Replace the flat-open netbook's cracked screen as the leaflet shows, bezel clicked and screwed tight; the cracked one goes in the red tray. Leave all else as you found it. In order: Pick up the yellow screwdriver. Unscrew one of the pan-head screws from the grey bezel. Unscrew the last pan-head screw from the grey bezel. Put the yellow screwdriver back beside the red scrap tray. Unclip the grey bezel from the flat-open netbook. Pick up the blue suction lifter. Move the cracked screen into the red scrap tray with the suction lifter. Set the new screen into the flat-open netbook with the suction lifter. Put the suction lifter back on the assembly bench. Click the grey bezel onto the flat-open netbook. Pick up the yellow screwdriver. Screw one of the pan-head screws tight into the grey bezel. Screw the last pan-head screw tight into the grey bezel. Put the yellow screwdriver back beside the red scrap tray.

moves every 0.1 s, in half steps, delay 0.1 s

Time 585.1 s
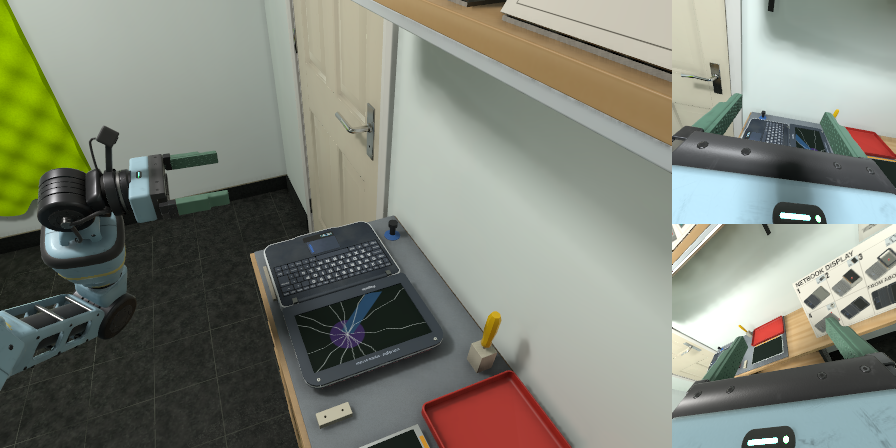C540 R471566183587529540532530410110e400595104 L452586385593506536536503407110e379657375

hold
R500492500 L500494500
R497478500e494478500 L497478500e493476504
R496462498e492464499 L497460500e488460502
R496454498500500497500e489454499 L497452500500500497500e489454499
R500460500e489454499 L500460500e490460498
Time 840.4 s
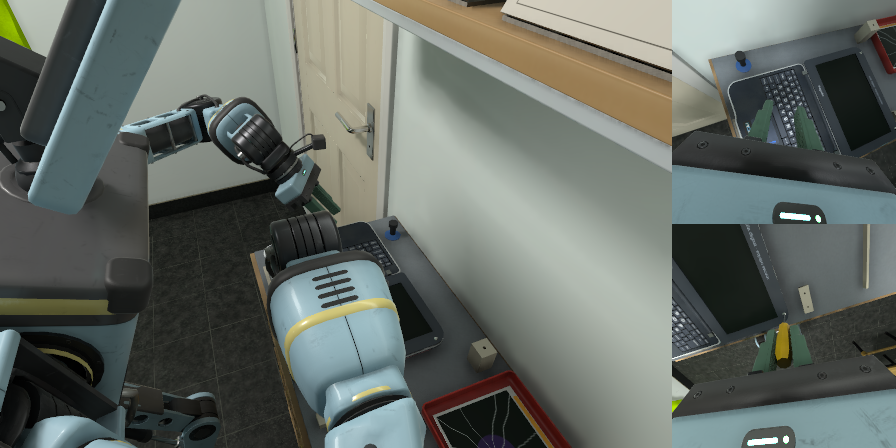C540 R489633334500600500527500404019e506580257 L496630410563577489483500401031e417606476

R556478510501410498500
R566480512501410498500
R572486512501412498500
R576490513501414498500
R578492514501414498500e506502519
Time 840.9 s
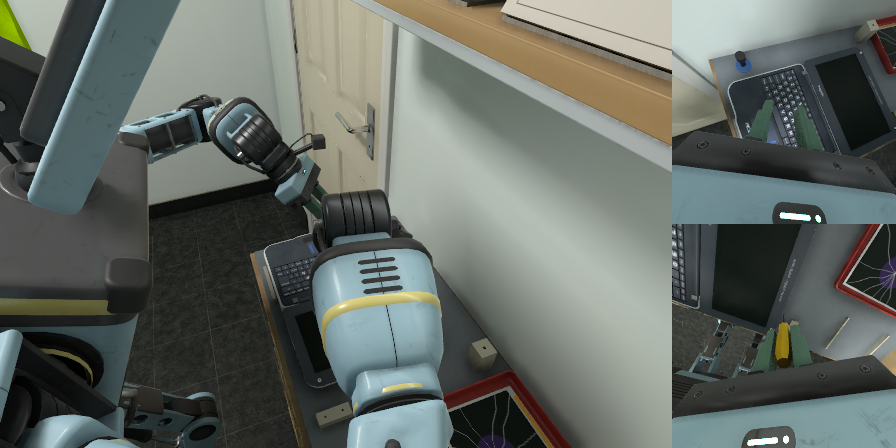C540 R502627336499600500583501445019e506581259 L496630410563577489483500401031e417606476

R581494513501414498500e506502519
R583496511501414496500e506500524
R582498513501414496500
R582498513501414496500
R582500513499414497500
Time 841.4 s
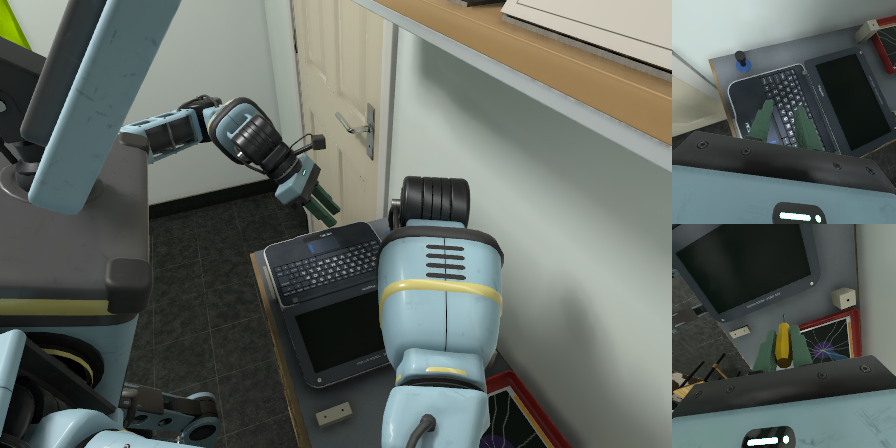C540 R527626341499600500595501531019e508582265 L496630410563577489483500401031e417606476

R576500513499416497500
R571500511501414498500
R563502508501412498500
R551502506501408496500
R543502505501404496500
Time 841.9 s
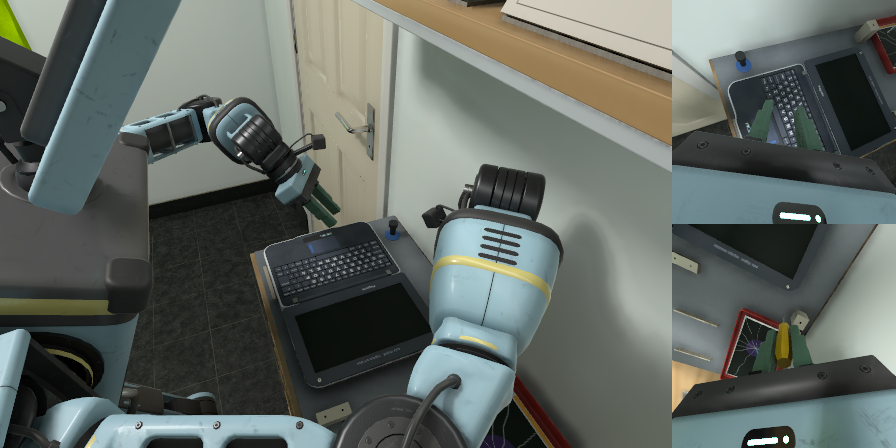C540 R545626344499600500550501586019e510583276 L496630410563577489483500401031e417606476

R537502505499404497500
R530502507499410497500
R518500504499444497500
R506500500501480498500
hold
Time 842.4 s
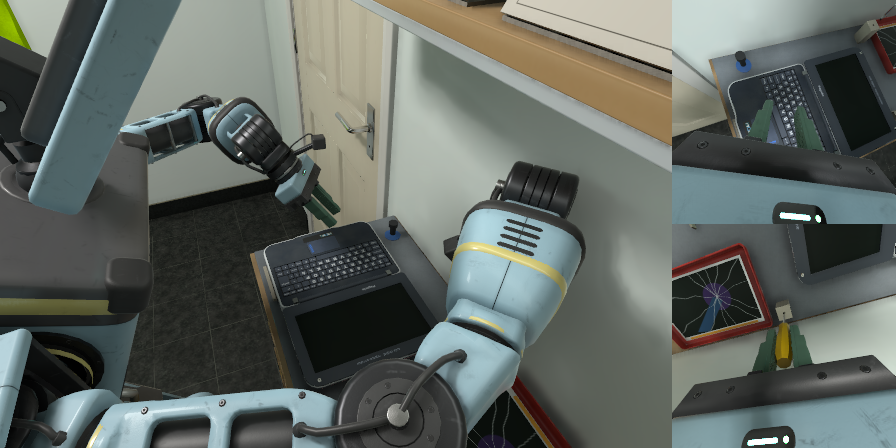C540 R555627345500600500469500595019e510584283 L496630410563577489483500401031e417606476

R500500500
hold
hold
hold
R500512500
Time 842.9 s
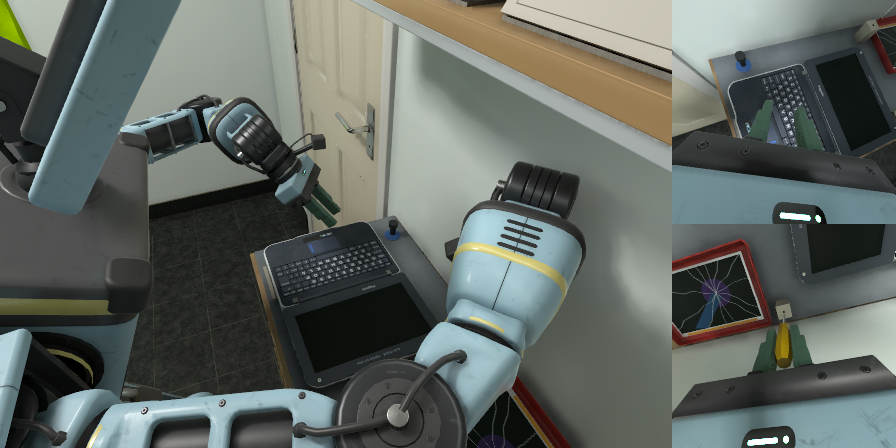C540 R556627345500600500465500594019e510584283 L496630410563577489483500401031e417606476

R499524502
R500526500501500498500
R500520500
hold
hold
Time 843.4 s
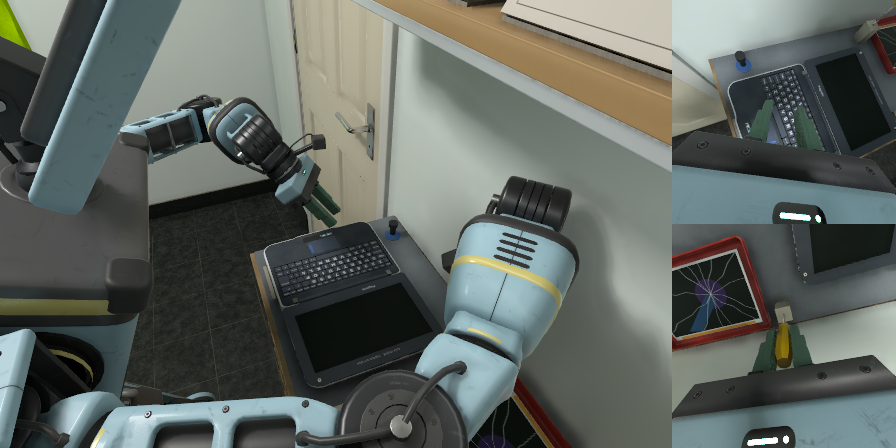C540 R556632345501600501465500594019e511586282 L496630410563577489483500401031e417606476

R500500500
hold
R500504500
R500520500
R500538500
R502546501
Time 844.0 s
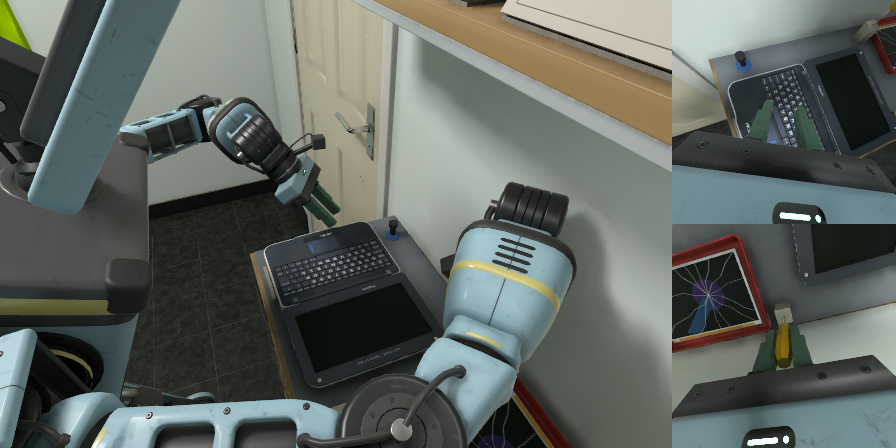C540 R556634345501600501465500594019e511587281 L496630410563577489483500401031e417606476

R500544500e502514501
R500528500
hold
hold
hold
R500504500500500500521
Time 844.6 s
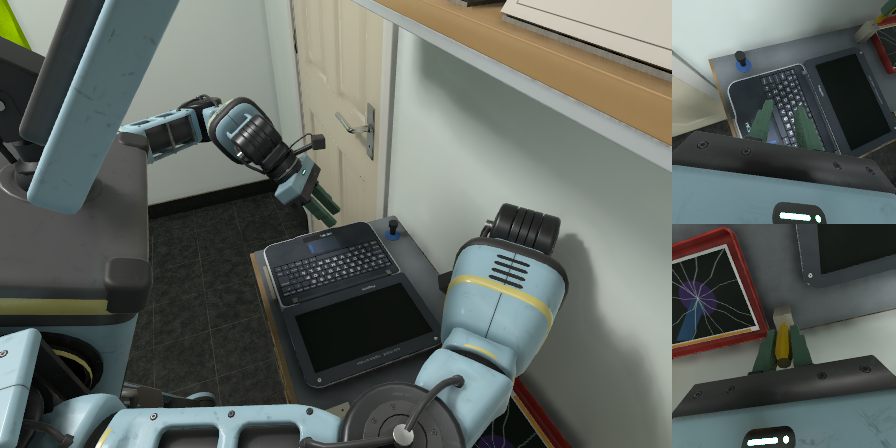C540 R556642346501600501465500594019e511590281 L496630410563577489483500401031e417606476

hold
hold
hold
R498474499
R492430497
